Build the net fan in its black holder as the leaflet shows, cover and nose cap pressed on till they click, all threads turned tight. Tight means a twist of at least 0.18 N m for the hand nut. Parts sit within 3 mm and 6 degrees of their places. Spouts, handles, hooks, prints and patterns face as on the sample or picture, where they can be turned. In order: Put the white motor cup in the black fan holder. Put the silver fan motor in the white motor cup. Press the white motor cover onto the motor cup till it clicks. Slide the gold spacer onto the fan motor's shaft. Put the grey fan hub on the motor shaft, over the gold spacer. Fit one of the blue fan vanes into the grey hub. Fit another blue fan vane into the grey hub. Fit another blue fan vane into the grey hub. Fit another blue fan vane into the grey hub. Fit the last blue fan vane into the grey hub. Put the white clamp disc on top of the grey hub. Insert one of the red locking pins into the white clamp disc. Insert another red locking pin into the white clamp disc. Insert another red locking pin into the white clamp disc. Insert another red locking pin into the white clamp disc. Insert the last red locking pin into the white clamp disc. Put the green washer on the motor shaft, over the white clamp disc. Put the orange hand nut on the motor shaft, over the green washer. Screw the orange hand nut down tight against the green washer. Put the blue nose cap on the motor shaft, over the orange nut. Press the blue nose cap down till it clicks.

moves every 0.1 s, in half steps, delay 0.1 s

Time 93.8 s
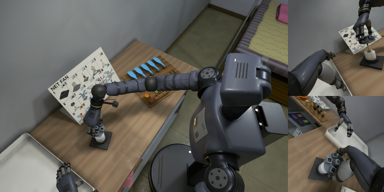C555 R446727360503600499460501408068t516510624i523600626m506586625r490543556l478542551e519700418 L426732302490582556560550438096t515512623i521394624m504394625r488393622l472396602e519700237

R500514500
R500530500
R502542499
R500544500
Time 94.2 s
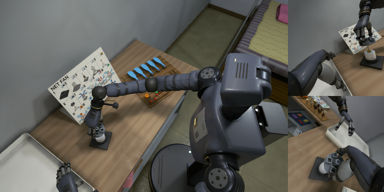C555 R446731360503600499460501408068t515510624i523600626m506586625r490543556l478542551e520701418 L426732302490582556560550438096t515512623i521394624m504394625r487393622l472396602e519700237

R500546500
R500544500501500502500
R503536501
R500526500
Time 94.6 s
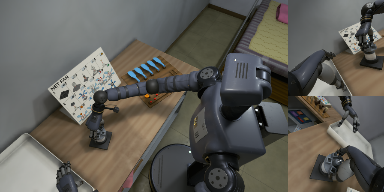C555 R446740360502600500460501408068t515510624i523600626m506586625r490543556l478542551e522705417 L426732302490582556560550438096t515512623i521394624m504394625r487393622l472396602e519700237

R500514500
hold
hold
Rt500512499i501497501m500494500
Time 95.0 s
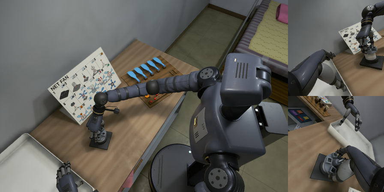C555 R446743360502600500460501408068t515510624i523600626m506586625r490543556l478542551e523706416 L426732302490582556560550438096t515512623i521394624m504394625r487393622l472396602e519700237

Rt500504500i500499500m500498500
Rt500499500i500501500m500501500
Rt500498500i500502500m499502500
Rt500497500i500502499m499503500
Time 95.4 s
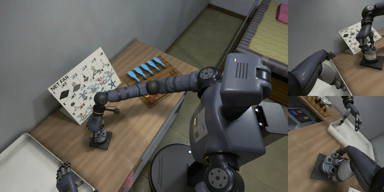C555 R446743360502600500460501408071t515508624i523602626m506587625r490543556l478542551e523706416 L426732302490582556560550438096t515512623i521394624m504394625r488393622l472396602e519700237

Rt500496500i500501500m500504500
Rt500485500i501503499m500513500r500498503l501499504
Rt500488500i501505499m501511500r500497504l500499503
Rr500498506l501498506
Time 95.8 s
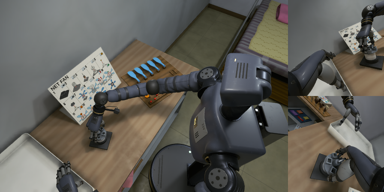C555 R446743360502600500460501408088t515497625i524604625m506597626r490542558l478541553e523706416 L426732302490582556560550438096t515512623i521394624m504394625r487393622l472396602e519700237

Ri500501500m500501500l500500503
Rl500500503
Ri500499501r500500502l500500502
Ri500497501r500500502
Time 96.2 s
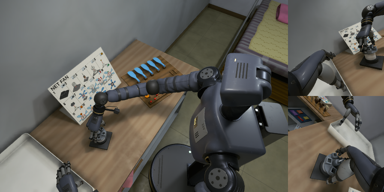C555 R446743360502600500460501408094t515494625i524605624m506600626r490540563l478540557e523706416 L426732302490582556560550438096t515512623i521394624m504394625r487393622l472396602e519700237

Ri500495501r500500502
R500498500i500497500r500500502l501500501
hold
R500494500i500502499
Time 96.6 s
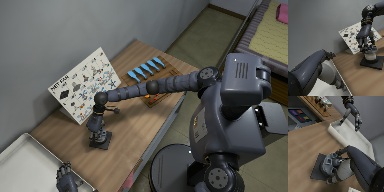C555 R446743360502600500460501408090t515494625i523598627m506600626r490540565l478540559e523706416 L426732302490582556560550438096t515512623i521394624m504394625r487393622l472396602e519700237

R500484500l500499501
R500472500
R502460499
R501450502
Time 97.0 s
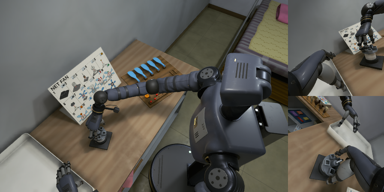C555 R446740360502600500460501408089t515494624i523595627m506600626r490540566l479539560e522705417 L426732302490582556560550438096t515512623i521394624m504394625r488393622l472396602e519700237

R501440502
R500438500
R500444500
R500456500
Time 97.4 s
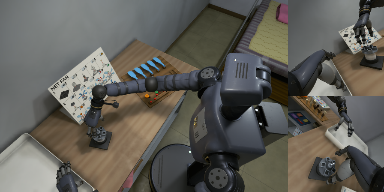C555 R446728360502600500460501408089t515494624i523595627m506600626r490540566l479539560e520701418 L426732302490582556560550438096t515512623i521394624m504394625r487393622l472396602e519700237

R500474500
hold
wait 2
Rm500499500
Rt500499500i498506498m499483497
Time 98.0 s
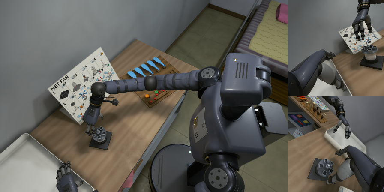C555 R446722360502600500460501408089t515494624i523595627m506600626r490540566l479539560e518698418 L426732302490582556560550438096t515512623i521394624m504394625r487393622l472396602e519700237

Rt500496499i495508497m499458483
Rt500495499i493510497m500450461
Rt500495499m501466456
Ri497506498m501487470
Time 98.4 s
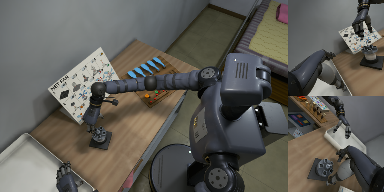C555 R446722360502600500460501408073t515490624i518599626m505556606r490540566l479539560e518698418 L426732302490582556560550438096t515512623i521394624m504394625r487393622l472396602e519700237

hold
Rm500499495
hold
hold
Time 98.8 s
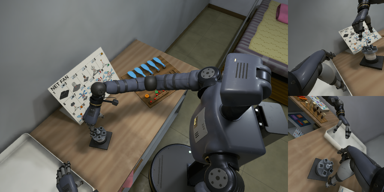C555 R446722360502600500460501408072t515488623i515605624m506543576r490540566l479539560e518698418 L426732302490582556560550438096t515512623i521394624m504394625r487393622l472396602e519700237

R507488512t500513502i500492502
R515478528500502500500t500517500i500489501
R525482550500504500500t500514498i500488501
R532496569500504500500t500510493i500489494
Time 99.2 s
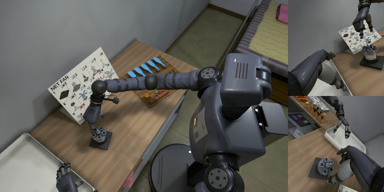C555 R448720363502600500459501409056t515499625i515597626m506543574r490540566l479539560e519698420 L426732302490582556560550438096t515512623i521394624m504394625r487393622l472396602e519700237

R541510585500506500500t501511485i500488487
R543518593498510501500t501510485i501488483
R547524595500512500500t501511490i501490489
R547524595500510500500t500511496i501490495
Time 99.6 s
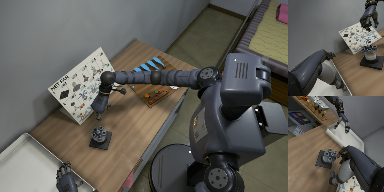C555 R456721380501600500455500411032t517514610i516580613m506543574r490540566l479539560e529702434 L426732302490582556560550438096t515512623i521394624m504394625r487393622l472396602e519700237

R546526594500510500500t500506499i501491499
R546528594499510498500
R547528593499512498500i500496500
R547528593500512500500i500498500
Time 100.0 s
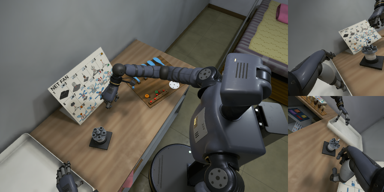C555 R464726397501600499449500414018t517523607i517569608m506543574r490540566l479539560e544706447 L426732302490582556560550438096t515512623i521394624m504394625r488393622l472396602e519700237

R550528593500510500500t500503500
R550526593500510500500t500500499i500499500
R549526592500512500500t501503499i501496499m500501499r500500499l500500499
R549528592500512500500t500501499i500499499m500501500r499500500
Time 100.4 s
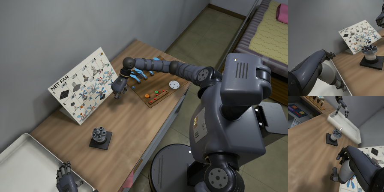C555 R476732420501600499441499419016t517525606i517567608m506543574r490540566l479539560e561705458 L426732302490582556560550438096t515512623i521394624m504394625r487393622l472396602e519700237

R549528592500510500500t501505499i501496498m500500499r500500499l500501499
R551528591501510502500t500501501i499502501m500500501r500500501l501500500
R553528590501510502500
R553526590500512500500l500500501
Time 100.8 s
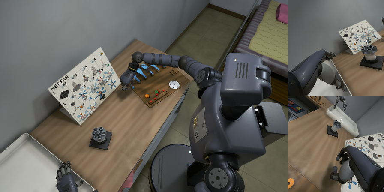C555 R486738439500600499434499424011t517528606i518564607m506543573r490540565l479539559e578700465 L426732302490582556560550438096t515512623i521394624m504394625r487393622l472396602e519700237

R553526590500512500500i500501500
R554530589500510500500
R556532588500510500500
R555532586500510500500
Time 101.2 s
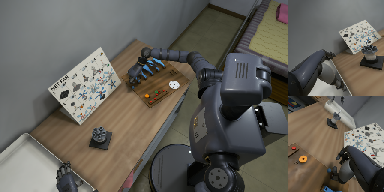C555 R496743456499600498429498430014t517527607i517567608m506544574r490540566l478539560e591695469 L426732302490582556560550438096t515512623i521394624m504394625r487393622l472396602e519700237

R553536583500510500500
R550538577500510500500
R545540567
R535538552502504499500
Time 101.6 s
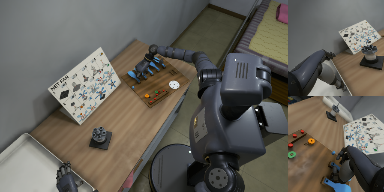C555 R509751476498600498423497436014t517527607i517567608m506544574r490540566l478539560e599695468 L426732302490582556560550438096t515512623i521394624m504394625r487393622l472396602e519700237

R522536533
R512530518
R506518506
hold
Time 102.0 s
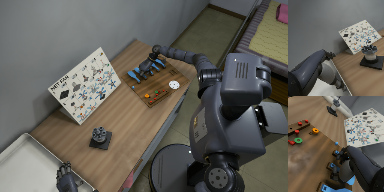C555 R514759484498600498422497437014t517527607i517567608m506544574r490540566l478539560e599697466 L426732302490582556560550438096t515512623i521394624m504394625r487393622l472396602e519700237

R500500500
hold
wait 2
R500510500
R499520498
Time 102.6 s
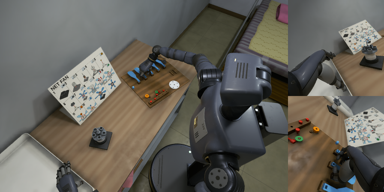C555 R515760485498600499422498437014t517527607i517567608m506544574r490540566l478539560e599698466 L426732302490582556560550438096t515512623i521394624m504394625r488393622l472396602e519700237

R499522498
R500518500
hold
hold
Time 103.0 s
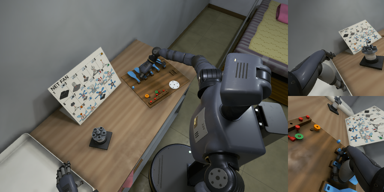C555 R515764485498600499422498437014t517527607i517567608m506544574r490540566l478539560e598700465 L426732302490582556560550438096t515512623i521394624m504394625r487393622l472396602e519700237

hold
Rt500505500i500495500
hold
Ri501495500
Ri501495500
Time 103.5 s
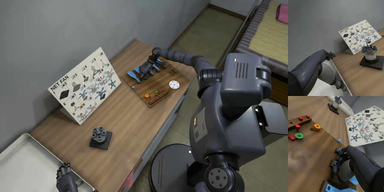C555 R514764485498600499422498437008t517530607i518564608m506544574r490540566l478539560e598700465 L426732302490582556560550438096t515512623i521394624m504394625r487393622l472396602e519700237

Rt501501500i501495500
Rt500502500i500495500
Rt500503500i500494500
Rt500501499i500498499r500500499
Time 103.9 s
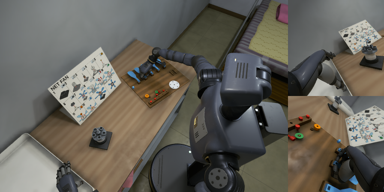C555 R515764485498600499422498437004t517532607i518559609m506544574r490540566l478539560e598700465 L426732302490582556560550438096t515512623i521394624m504394625r488393622l472396602e519700237

Rt501504497i501495496m500500498r500500497l501500498
Rt501509495i502492494m500500497l501500497
Rt501509495i502491494m500500497r500500497
Rt501510495i502489494m500500497r500500497l501500497
